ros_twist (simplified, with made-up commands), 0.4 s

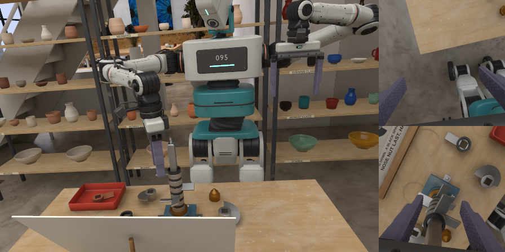R 546 -195 205, 0 0 -100, -91 -41 0, 66. L 300 249 358, 0 0 -100, 0 -100 0, 128. Base. Camera 1204 22 587, -92 -16 -35, -14 99 -8

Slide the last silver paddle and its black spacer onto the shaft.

right_twist: {linear: {x: 0.028, y: -0.128, z: -0.114}, angular: {x: 0.01, y: 0.00, z: 1.09}}
right_gripper: {position: 0.066}
left_twist: {linear: {x: 0.000, y: 0.000, z: 0.000}, angular: {x: 0.00, y: 0.00, z: 0.00}}
left_gripper: {position: 0.128}
cmd_vel: {linear: {x: 0.000, y: 0.000}, angular: {z: 0.000}}
